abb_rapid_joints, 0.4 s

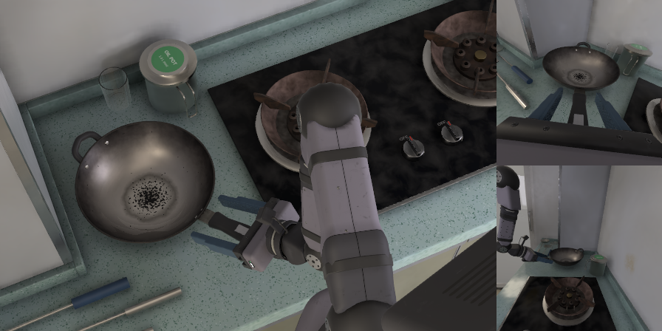R joints 60 67 134 -43 -74 -16, 398 -232 870, 85 -17 -50, -20 -98 0, 81. Torso joints 902. Camera 52 393 2272, 20 -47 -86, -93 -37 -2
MoveAbsJ [60.3,66.6,133.8,-42.9,-74.3,-15.7], vmax, fine, tool0;
g_MoveTo 81.1;
Set_torso [901.8];

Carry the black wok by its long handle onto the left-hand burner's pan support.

MoveAbsJ [60.2,66.6,133.8,-42.8,-74.3,-15.8], vmax, fine, tool0;
g_MoveTo 37.2;
